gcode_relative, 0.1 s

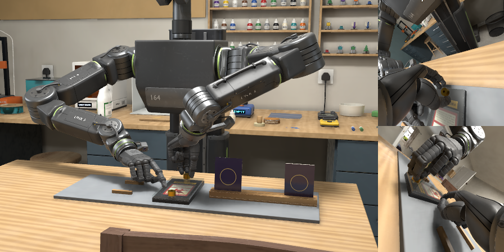R 485 78 5, 26 37 -89, 52 73 45, 0, tips 28 65 79, 24 92 102, 4 34 54, -8 32 50, -19 31 46. L 420 153 42, 0 1 -100, 69 73 1, 25, tips 13 -21 104, 20 -58 106, 5 -58 105, -8 -35 53, -18 -33 49. Base. Camera 1484 535 354, -93 -33 -17, -34 94 0

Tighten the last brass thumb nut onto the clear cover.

T2 G91 G1 X0.1 Y0.9 Z0.9 A-0.2 B-0.2 C12.1 S25.3
T2 M100 (ring) 0.0 0.1 1.1
